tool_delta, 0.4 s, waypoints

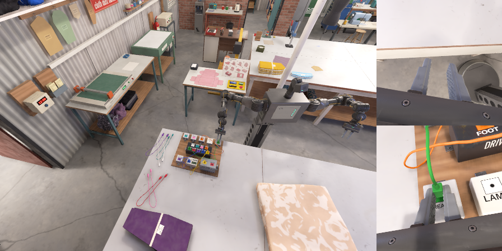R 312 1437 1042, -21 63 -75, -96 0 27, 14. L 1436 1227 923, -27 85 -45, -86 0 51, 27. Base. Camera 2391, -1 75 66, 100 1 0

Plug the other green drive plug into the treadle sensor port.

R487500510500498500486 L502501500500500500500 B500500500
